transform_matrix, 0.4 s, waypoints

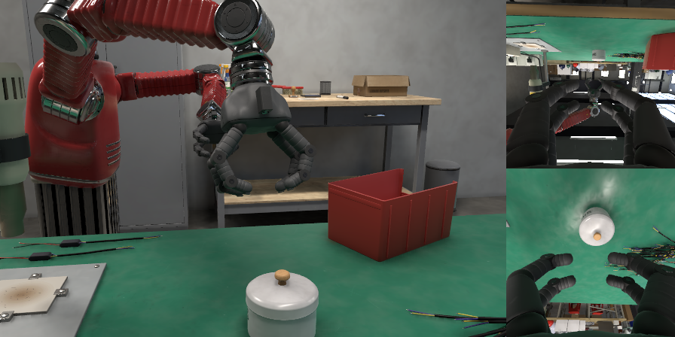R 462 -806 196, 7 -36 -93, 98 17 0, 45, tips 18 -30 130, 18 31 131, -18 30 131, -18 -30 131. L 424 -300 169, 0 -98 -21, 100 0 0, 34, tips 18 25 147, 18 -25 147, -18 -25 147, -18 25 147. Camera 373 -1351 366, 13 96 -23, 99 -13 0
right matrix: -0.161 0.985 0.065 0.462 0.919 0.173 -0.355 -0.806 -0.361 0.003 -0.933 0.196; gripper: 0.045; thumb: 0.018 -0.030 0.130; index: 0.018 0.031 0.131; middle: -0.018 0.030 0.131; ring: -0.018 -0.030 0.131
left matrix: 0.003 1.000 0.002 0.424 0.209 0.001 -0.978 -0.300 -0.978 0.004 -0.209 0.169; gripper: 0.034; thumb: 0.018 0.025 0.147; index: 0.018 -0.025 0.147; middle: -0.018 -0.025 0.147; ring: -0.018 0.025 0.147

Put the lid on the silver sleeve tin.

right matrix: -0.161 0.985 0.058 0.458 0.920 0.171 -0.354 -0.799 -0.358 -0.003 -0.934 0.204; index: 0.018 0.030 0.131; middle: -0.018 0.030 0.130; ring: -0.018 -0.031 0.130
left matrix: -0.004 1.000 0.001 0.424 0.210 0.002 -0.978 -0.300 -0.978 -0.004 -0.210 0.169; thumb: 0.018 0.024 0.147; index: 0.018 -0.024 0.147; middle: -0.018 -0.026 0.147; ring: -0.018 0.026 0.147
